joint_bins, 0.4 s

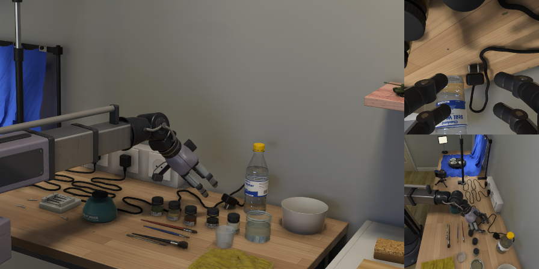R joints -72 110 95 -15 -49 -60, 352 792 90, 39 56 -73, -77 63 8, 47, tips 18 -32 147, 18 31 146, -18 31 146, -18 -31 146. Torso joints 672. Camera 957 -844 700, -34 90 -26, 93 36 4

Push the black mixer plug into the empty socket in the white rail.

128 128 128 128 129 128 96 128 128 128 128 128 128 128 128 128 128 128 128 125
